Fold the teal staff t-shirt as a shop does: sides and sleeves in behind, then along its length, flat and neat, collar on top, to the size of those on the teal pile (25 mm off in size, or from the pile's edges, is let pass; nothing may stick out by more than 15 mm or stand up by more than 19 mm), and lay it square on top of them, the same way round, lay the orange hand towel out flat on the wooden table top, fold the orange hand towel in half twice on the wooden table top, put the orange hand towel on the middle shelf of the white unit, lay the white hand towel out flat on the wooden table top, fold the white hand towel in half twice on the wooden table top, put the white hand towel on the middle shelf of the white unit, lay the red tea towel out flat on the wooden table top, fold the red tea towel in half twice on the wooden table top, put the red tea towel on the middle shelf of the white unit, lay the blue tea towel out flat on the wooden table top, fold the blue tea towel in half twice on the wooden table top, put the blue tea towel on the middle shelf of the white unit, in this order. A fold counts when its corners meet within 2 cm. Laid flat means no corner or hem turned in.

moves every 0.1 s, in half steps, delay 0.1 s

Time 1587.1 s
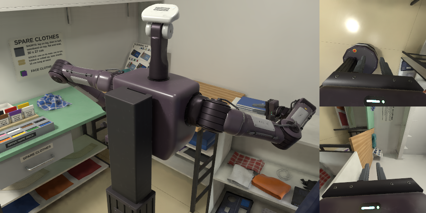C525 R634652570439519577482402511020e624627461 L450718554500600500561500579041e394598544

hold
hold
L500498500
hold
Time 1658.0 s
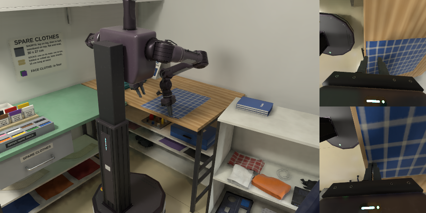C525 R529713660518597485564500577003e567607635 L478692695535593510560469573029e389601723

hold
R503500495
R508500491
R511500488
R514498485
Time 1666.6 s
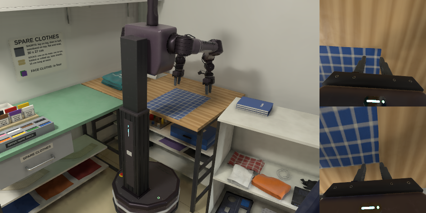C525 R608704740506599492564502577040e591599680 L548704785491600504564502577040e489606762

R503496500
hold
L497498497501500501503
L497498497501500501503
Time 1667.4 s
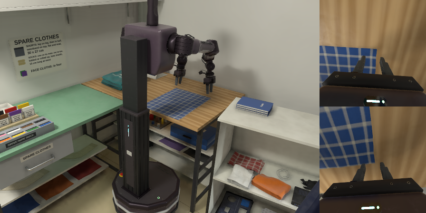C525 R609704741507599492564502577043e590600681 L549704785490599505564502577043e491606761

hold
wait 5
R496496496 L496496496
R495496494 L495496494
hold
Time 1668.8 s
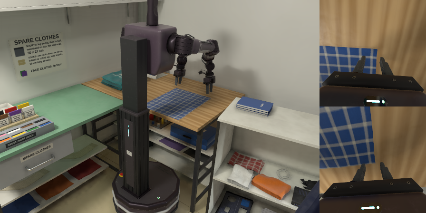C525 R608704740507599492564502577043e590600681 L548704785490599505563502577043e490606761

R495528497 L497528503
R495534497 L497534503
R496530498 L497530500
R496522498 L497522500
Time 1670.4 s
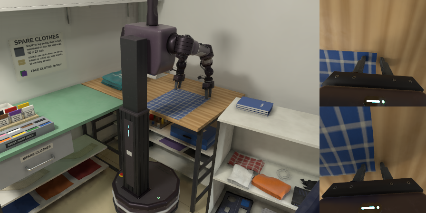C525 R607714740506599492564502577027e584608684 L548714786490599505564502577032e494611756

R492500488 L492500491
R494500490499500501492 L493502493500500500492
R494500490 L493502493499500501500
R495500491499500501495 L492502494499500501495
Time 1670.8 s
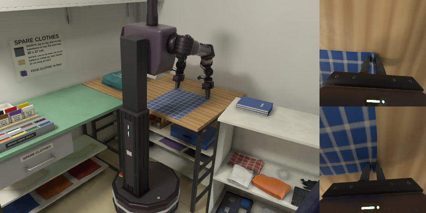C525 R606714739505599491564504577012e585607683 L547714785490599504564503577013e493611757

R494500490 L491502492
R494500490497500500494 L491502492499500501494
R494500490497500500494 L491502490497500503494
R495500491499500501500 L492502491
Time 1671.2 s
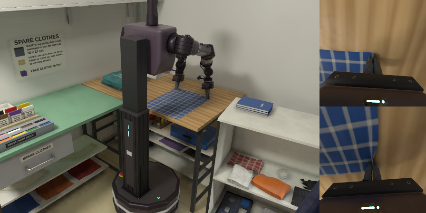C525 R605714738505599490564505577003e585607683 L546714784489599503564505577004e492611757

hold
R496500493
hold
hold
hold
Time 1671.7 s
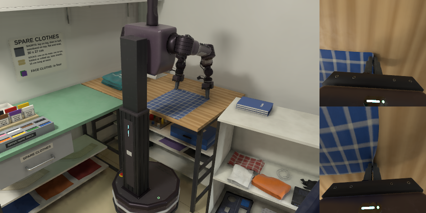C525 R605714738505599490564505577003e585607683 L546714784489599503564505577004e492611758

R495496491503500503500 L495496494497500497500
R494488490507500505500 L493490493498500491500
R495478488514500506500 L492478491497500484495
R494470490519500507500 L491470490494500481500
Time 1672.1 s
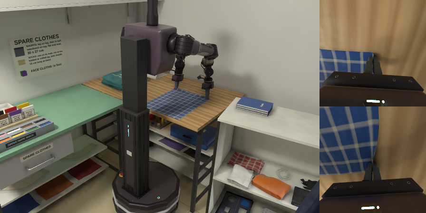C525 R604712737501600495564503577003e594604677 L545712783495600501564502577003e484610762

R492468488521500508500 L491468490496500480500
R491470490519500510500 L492470488496500480500
R493476493516500509500 L493476493495500483500e452490516
R496482496511500506500 L496482496497500487500e471490510
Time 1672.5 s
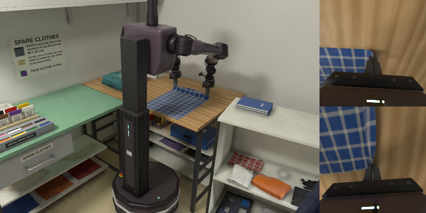C525 R603706735495599510564496577003e605600663 L543706781511599497564495577002e470608768

R499490496505498503500 L497490497
L499496499499500499500
hold
hold
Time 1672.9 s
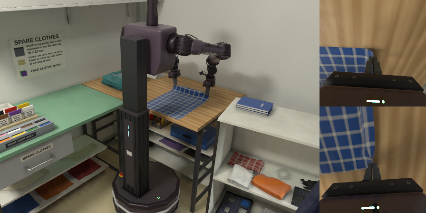C525 R603705735494599512563495577003e606600661 L543705781512599496564495577002e468607768

L497498497
R497498497
R495492494501500499500 L495492494501500499500
R492480488 L492482488502500496500
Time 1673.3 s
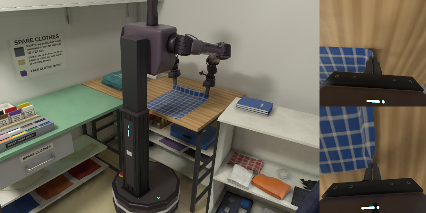C525 R603705735494599512563495577003e606599660 L543705780513599497564495577002e467607769

R486466481504500499500e515480478 L486466481503500495500
R479454473507500496500e522472464 L479452473504500496500
R476448467509500495500 L475446466506500495500
R474448464507500496500 L474450464505500493500
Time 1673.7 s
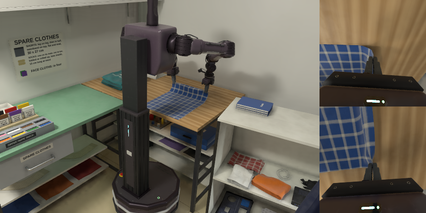C525 R599695730497599517563489577003e611594652 L539695775517599500563489577002e457604771

R474452464506500498500 L474452464505500493500
R474454464507500496500 L474454464506502495500
R472456463506500495500 L471456461506502495500
R471458461506500495500 L470456460506500495500
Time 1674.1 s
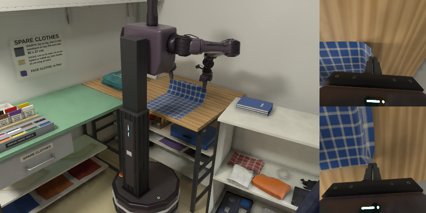C525 R592684721501597522563482576003e615590641 L532684766522597505563482576002e447601771

R468460458506500495500 L467458457506500495500
R469460456506500495500 L466462455506500495500
R473466460504500496500e505486469 L470468460504500496500
R478476469503500497500e505486479 L478476469503500497500
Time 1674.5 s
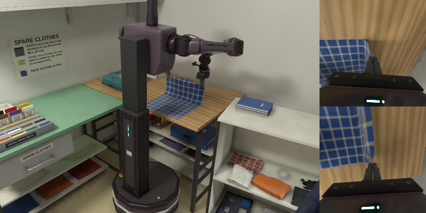C525 R586676712504596527562477575003e616587632 L526676758526596509562477575002e438598770

R486486481501500499500 L486486481503500497500
L493494493
hold
R499498499
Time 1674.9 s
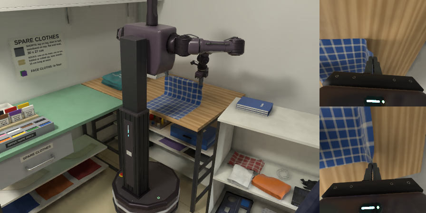C525 R585675711504596527562476575003e616586631 L525675756526596510562476575002e436598770

hold
hold
hold
R500500500
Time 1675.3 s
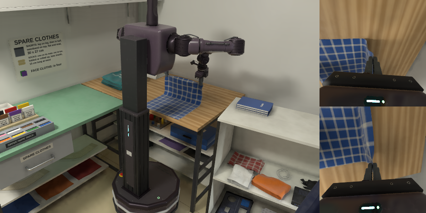C525 R585675711504596527562476575003e616586630 L525675756526596510562476575002e436598770

hold
hold
hold
hold
B498500500
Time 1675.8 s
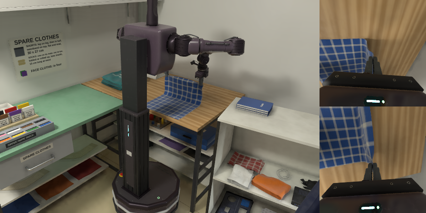C525 R585675711504596527562476575003e616586631 L525675756526596510562476575002e436598770

B490500500
R497498497501500499500 B476499500
B461499500
B450498500
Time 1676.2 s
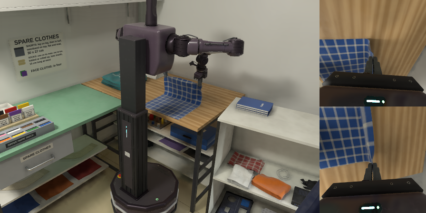C525 R580676704504596527562476575003e610586623 L519676750526596509562476575002e430598762

R494494490 B444498500
B444498500
B448499500
B456499500
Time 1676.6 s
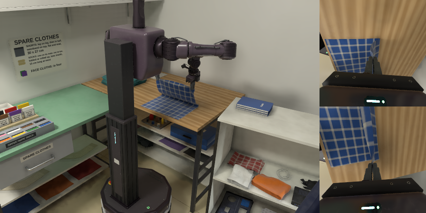C525 R563675683505596528562475575003e595586604 L503675728527596510562475575002e416598743

B468499500
B483499500
hold
hold
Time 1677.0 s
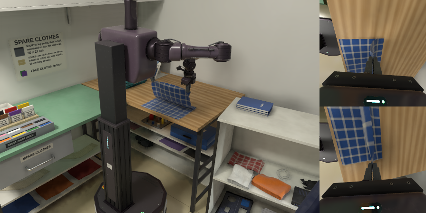C525 R558675677505596527562476575003e590586597 L498675722526596510562475575002e410598736

hold
hold
hold
hold
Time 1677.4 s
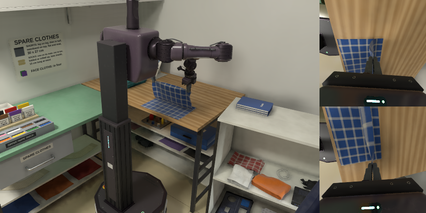C525 R558675677505596527562476575003e590586597 L498675722526596510562475575002e410598736

hold
hold
hold
hold
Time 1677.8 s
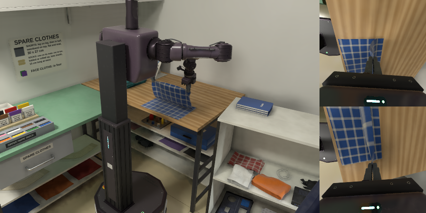C525 R559675677505596527562476575003e590586597 L498675722526596510562476575002e410598736

hold
R494504490503500497500 L492504491503500497500
R491514484506500495500 L490514485506500495500
R486524478509500492500 L484524476509500492500
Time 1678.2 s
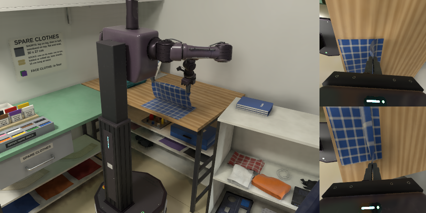C525 R557678675507595530561472574003e590587595 L497678721529595512561472574002e409598735

R482530473512500492500 L482530471510500491500
R479534470512500492500 L479534470512500489500
R482534471513500491500 L479534470512500489500
R480534472512500489500 L479534470510500491500
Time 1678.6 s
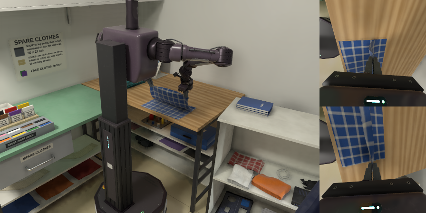C525 R553685669514591539559461571003e590592589 L493685714535591520559461571002e402602732

R478534472510500491500 L479536470510500491500
R478536472509500495500 L478536472509500492500
R479536470507500496500 L478536472506500495500
R479536470506500495500e495516488 L479536470504500496500
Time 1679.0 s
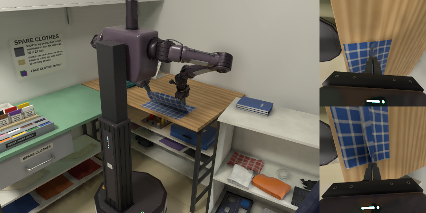C525 R549693663518588544557455568003e589597583 L488694708539588526557455569002e396605729

R479538473504500496500 L479536470506500495500
R479538476504500496500e495524491 L479538473506500495500
R479538476504500496500e492532485 L479538476504500496500
R484532479e492528491 L484530482504500496500
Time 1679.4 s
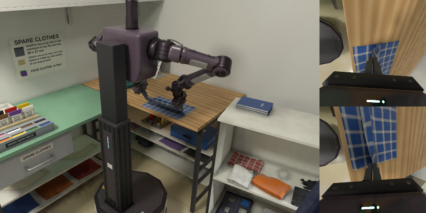C525 R544702658521587546556451567003e587602582 L484702703541587529556451567002e394608727

R490522485504500499500e495518494 L488522487
R493510493
L497504497
L499500499
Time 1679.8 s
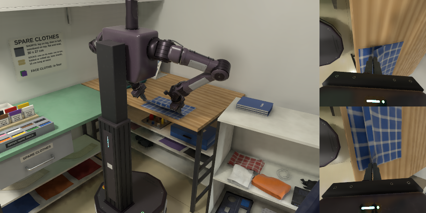C525 R543704656521586547555450567003e586605581 L483704702542586529555450567002e394610726

hold
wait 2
L500500500
hold
hold
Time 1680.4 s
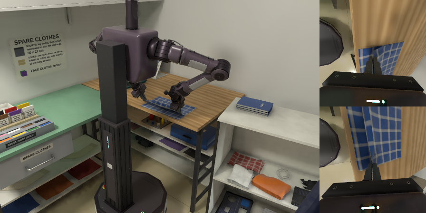C525 R543704657521586547556450566003e586605581 L483704702542586529555450567002e395610726

hold
R497504497501500499500 L497504497501500499500
R496512496503500497500e494516500 L497510497504500496500
R493520493504500496500e492526497 L496518496506500495500
R495522491506500495500e490530501 L495522494506502495500
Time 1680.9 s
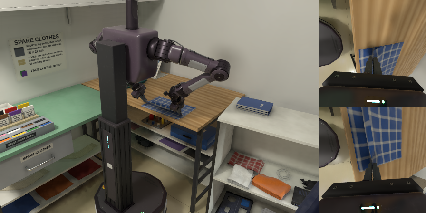C525 R543706656522585548555448566003e585608581 L483706702543585531554448566002e396612726

R496518493506500495500e490528501 L495518494506502495500
R495512494504500496500e493520501 L496514496504500496500
R496506496503500497500e496512501
R499502499 L499500499
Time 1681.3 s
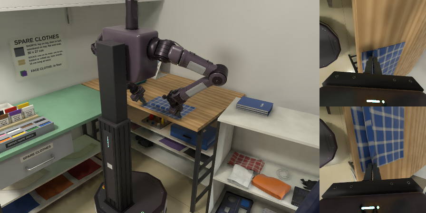C525 R542710655525582551553444564003e584612581 L482710701546582533553444564002e398615726

hold
hold
R499498499500500500519 L499500499501500499519
hold
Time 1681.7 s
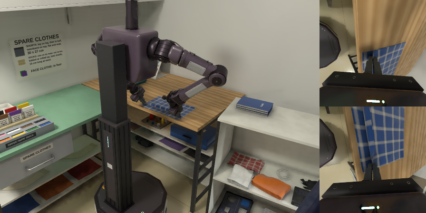C525 R542710655525582551553444564003e584613581 L482710701546582534553444564002e398616726

hold
hold
hold
hold
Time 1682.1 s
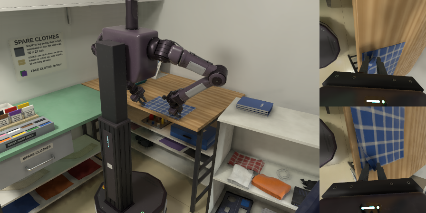C525 R542710655525582551553444564022e584613581 L482710701547582534553444564021e398616726

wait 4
L500500497
hold
hold
hold
R495498494 L495498494
R491498490e496506490 L492498491
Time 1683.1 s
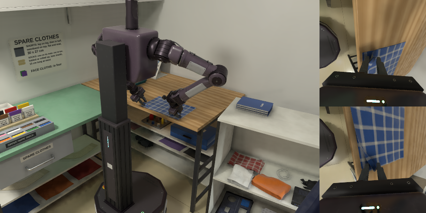C525 R542710655525582551553444564022e584613581 L482710701547582534553444564021e398616726

R487498485e492510485 L490496485
R486496481e492510485 L484496479
R482492476499500501500e493508480 L480492478499500501500e486506491
R480490475496500504500e493502471 L480488475496500504500e478500490
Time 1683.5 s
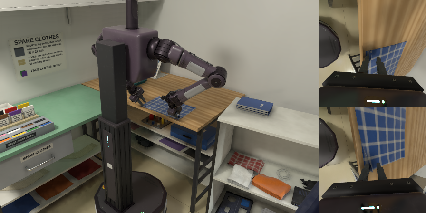C525 R539709651524583551553445564022e582615577 L479709697546582533553444564021e397617724

R483484483493500507500e498488470 L486484481491500508500
R491480490490500509503 L492482488490500509503
R497478497487500512500 L497480497488500511500
R500478500487500512500 L500476500484500512500
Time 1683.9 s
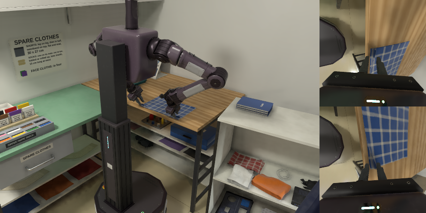C525 R537706649519587546556452567022e582610571 L477706694541587528556452567021e393612724

R501476499485498513500 L499474501484500512504
R504472499485498513500 L498472504485500513500
R508470501484500512500 L500470506485500513500
R510470502485502510500 L499470511485500513500e527492519
